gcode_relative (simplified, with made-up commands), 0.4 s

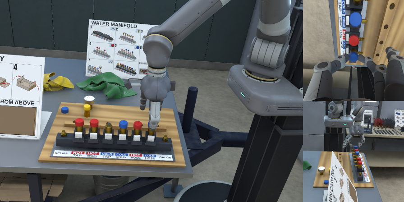R 505 139 135, -3 3 -100, -9 -100 -2, 22, tips 0 -24 175, 30 101 174, 0 22 178, -30 97 176. Camera 699 988 707, -18 -85 -49, -98 15 10

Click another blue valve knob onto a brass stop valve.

G91 G1 X-1.0 Y0.1 Z-7.0 A0.0 B0.0 C0.0 S7.2
